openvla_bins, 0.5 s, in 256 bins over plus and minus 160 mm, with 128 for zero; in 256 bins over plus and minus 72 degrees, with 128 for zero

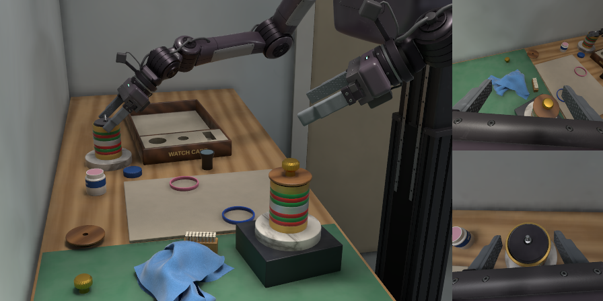R -305 -75 1458, -71 71 4, -31 -36 88, 81. L 133 -70 885, -82 43 38, 24 -35 91, 110. Base. Camera 587, 0 -93 -37

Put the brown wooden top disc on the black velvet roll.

137 120 128 128 128 128 214 128 128 128 128 128 128 255 128 128 128
